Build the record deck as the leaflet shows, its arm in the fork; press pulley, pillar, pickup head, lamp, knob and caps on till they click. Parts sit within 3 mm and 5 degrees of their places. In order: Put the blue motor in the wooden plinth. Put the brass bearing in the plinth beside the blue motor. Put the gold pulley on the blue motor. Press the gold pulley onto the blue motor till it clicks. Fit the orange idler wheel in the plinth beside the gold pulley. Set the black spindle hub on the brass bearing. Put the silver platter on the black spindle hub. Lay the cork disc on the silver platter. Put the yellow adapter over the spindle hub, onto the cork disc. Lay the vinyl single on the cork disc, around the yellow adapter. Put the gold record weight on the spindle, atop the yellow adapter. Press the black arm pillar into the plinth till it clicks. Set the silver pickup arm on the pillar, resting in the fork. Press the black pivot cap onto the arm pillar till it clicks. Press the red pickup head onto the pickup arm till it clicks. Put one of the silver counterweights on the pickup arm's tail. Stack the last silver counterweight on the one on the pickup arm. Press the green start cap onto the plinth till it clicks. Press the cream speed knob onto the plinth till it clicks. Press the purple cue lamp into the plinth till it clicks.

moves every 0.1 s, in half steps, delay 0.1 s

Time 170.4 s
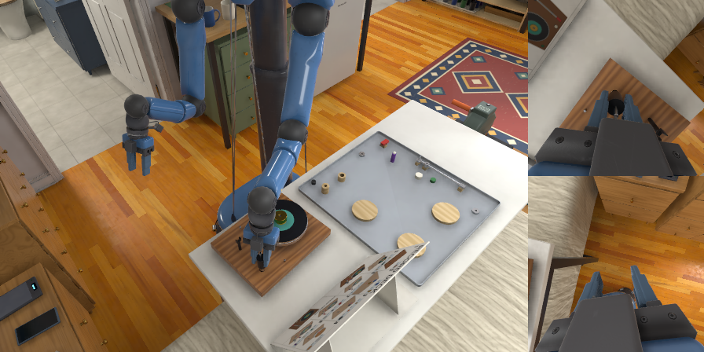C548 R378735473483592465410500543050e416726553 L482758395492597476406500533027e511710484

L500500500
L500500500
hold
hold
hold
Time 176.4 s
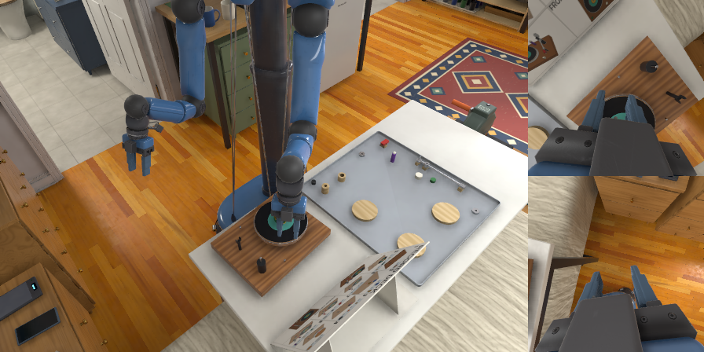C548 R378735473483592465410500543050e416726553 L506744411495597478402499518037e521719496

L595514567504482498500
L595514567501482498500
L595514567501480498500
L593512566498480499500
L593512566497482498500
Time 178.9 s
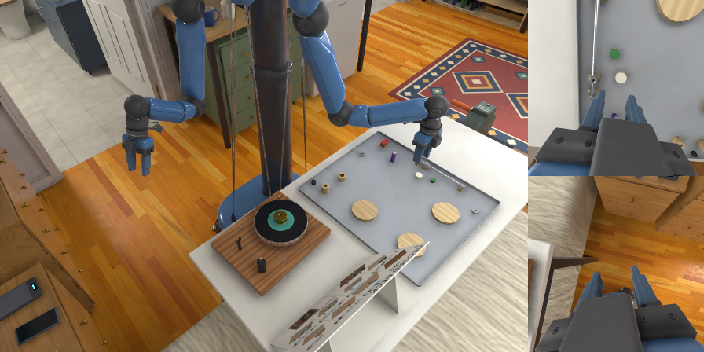C548 R378735473483592465410500543050e416726553 L632761500501600498422499438037e559724527

L530534523
L511530508
L502514501
L500502500
hold
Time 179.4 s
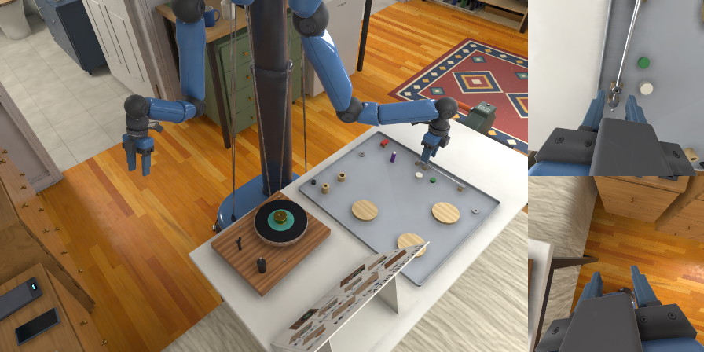C548 R378735473483592465410500543050e416726553 L640767507499600499425499434037e564721528

hold
L503510495500500500497
L504520491
L502528494
L501532498
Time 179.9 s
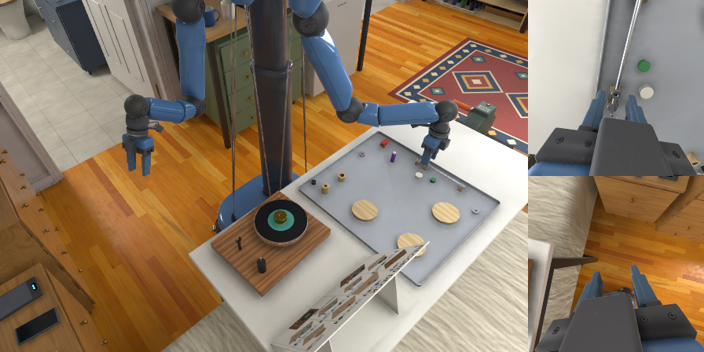C548 R378735473483592465410500543050e416726553 L641770505500600500425499434037e565721527

L500530500
L500522500
hold
L500502500
hold
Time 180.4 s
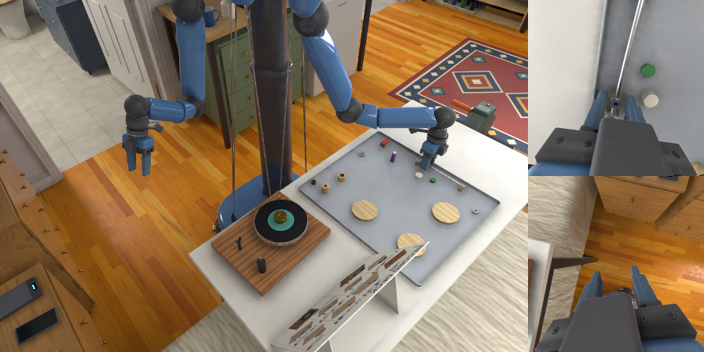C548 R378735473483592465410500543050e416726553 L641776505500600500425499434034e564721527

hold
L500500500500502500466
hold
hold
hold
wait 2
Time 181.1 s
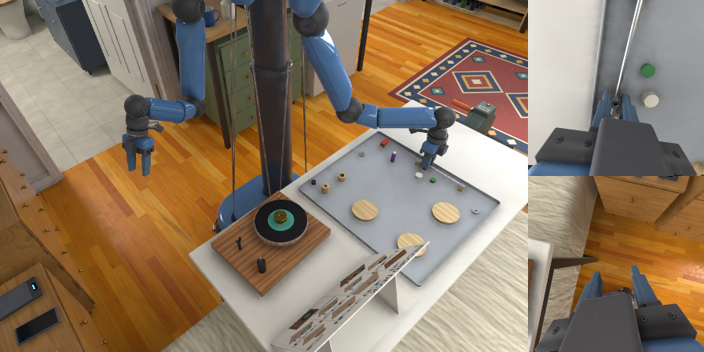C548 R378735473483592465410500543050e416726553 L641776505500600500425499434018e564721527

L500496500
L497482498
L489466492500506500500
L463464476500522500500
L435470457500536500500
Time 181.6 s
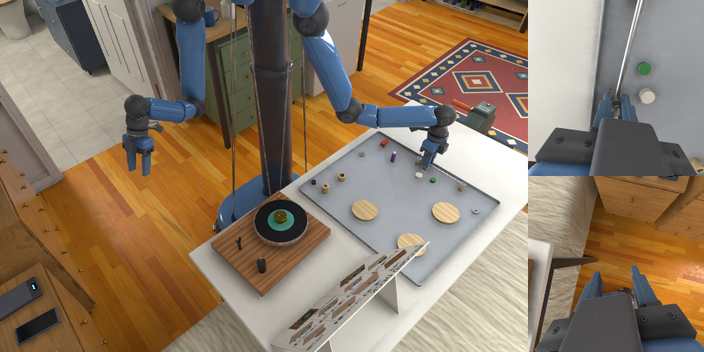C548 R378735473483592465410500543050e416726553 L640773504500600500424500436017e564722527

L419476445500544500500
L411480439500550500500
L407484437500552500500
L410486437499552502500
L410486437498550499500
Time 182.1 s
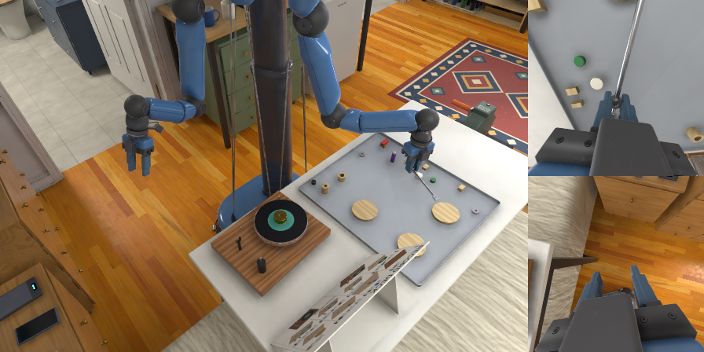C548 R378736473483592465410500543050e416726553 L618766490501600500404501472017e549726526

L410484437497550498500
L408484436496552495500
L410486434495552494500
L410486434493552495500
L411484435493552495500
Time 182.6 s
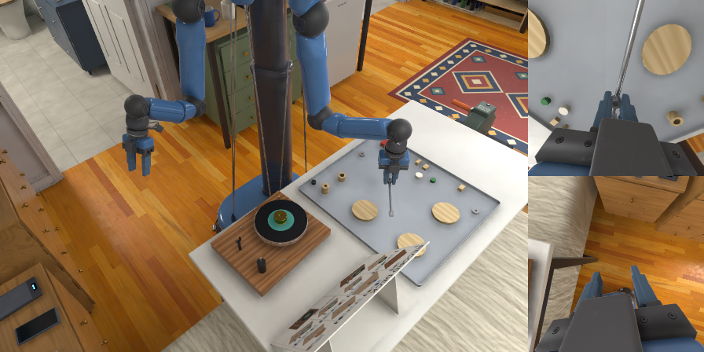C548 R378736473483592465410500543050e416726553 L593762472504600497402505520017e538729528

L410484434493552495500
L410486434495552497500
L410484434495552497500
L408484433495552497500
L408484433495552497500
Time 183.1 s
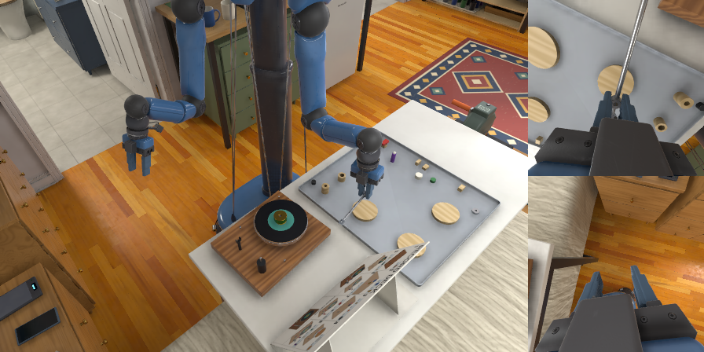C548 R378735473483592465410500543050e416726553 L569758455506599490424511564017e533729528

L410484434497552498500
L407484434498552499500
L407484434498550499500
L408484436498550499500
L408484436501552498500
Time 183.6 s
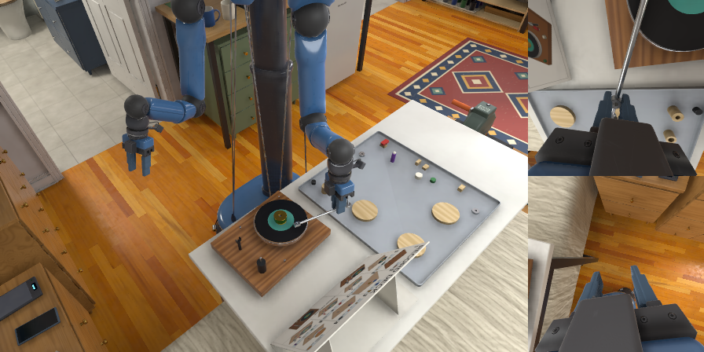C548 R378735473483592465410500543050e416726553 L543754437503599486463514592017e531727518

L407484434504552498500
L408484436505550496500
L409484438507552497500
L409484438507552497500
L409482438510550497500
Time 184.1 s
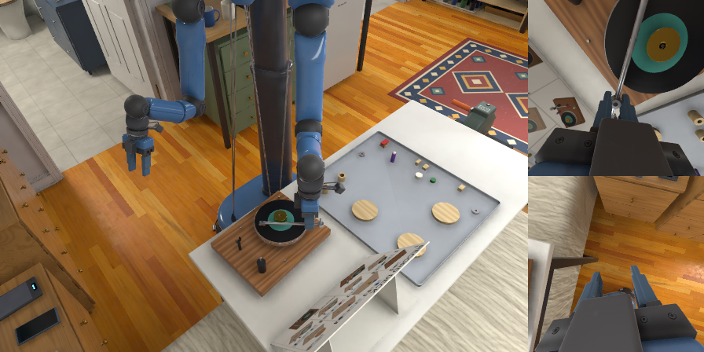C548 R378736473483592465410500543050e416726553 L518750420500599490511510599017e525721500

L408482440512550496500
L408484440511552498500
L411486439507552500500
L418492442503546500500
L430500451500540500500
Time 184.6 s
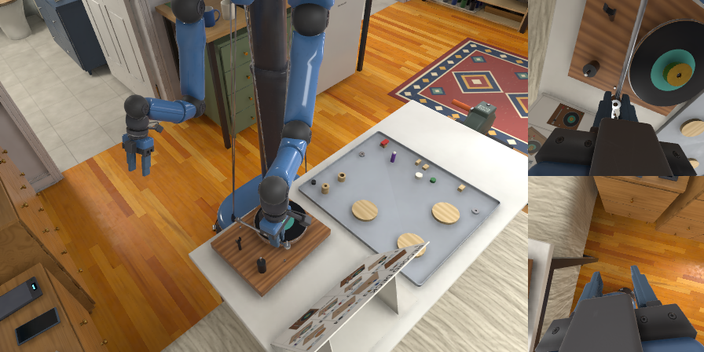C548 R378736473483592465410500543050e416726553 L493746403500600500557500582017e512706479

L454516468499526502500
L480526486499510502500
L497520498
L501506498
hold
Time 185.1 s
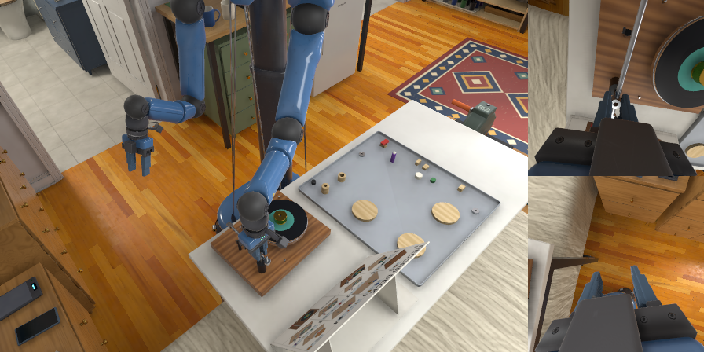C548 R378736473483592465410500543050e416726553 L482750396500600501572499569017e506697472

hold
hold
hold
L502502501500496500500
L502502501500494500500
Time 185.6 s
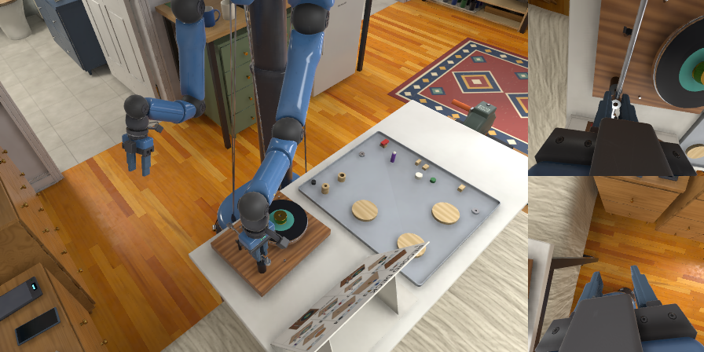C548 R378736473483592465410500543050e416726553 L482750396500600500572500569017e507697472

L500502500500494500500
L500504500
L500508500
L500510500
L500510500
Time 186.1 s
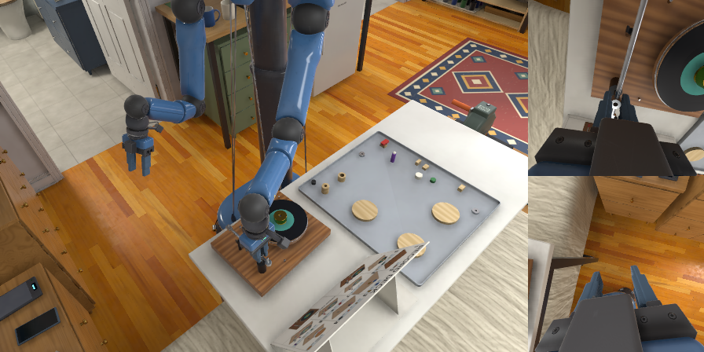C548 R378736473483592465410500543050e416726553 L482752396500600500570499572017e507698472

L499510502
L502512501
L500510500
L500510500
L500510500
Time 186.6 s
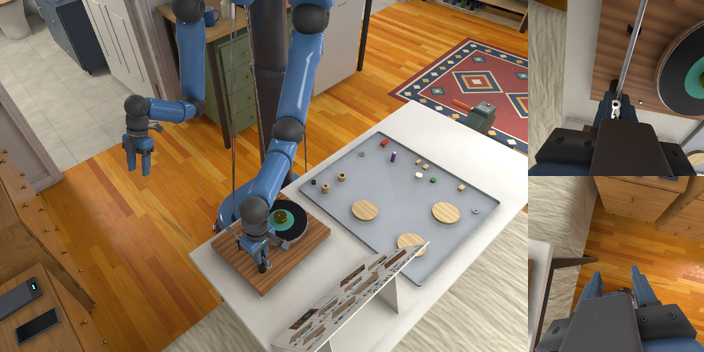C548 R378736473483592465410500543050e416726553 L482755396500600500570500572017e507698472

L502510501
L502510501
L502510501
L500510500
L500510500
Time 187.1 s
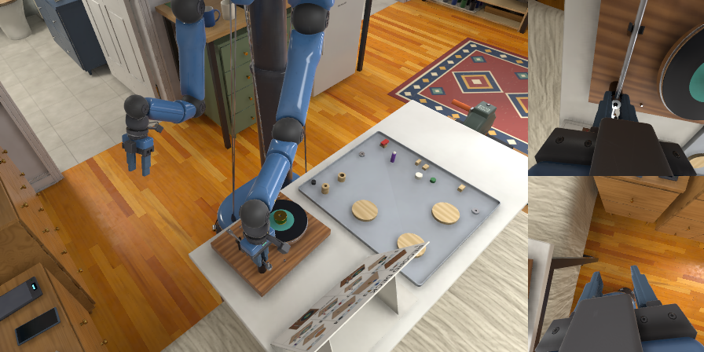C548 R378736473483592465410500543050e416726553 L482758396500600501569500572017e507698472

hold
hold
hold
L500504500500500500510
hold
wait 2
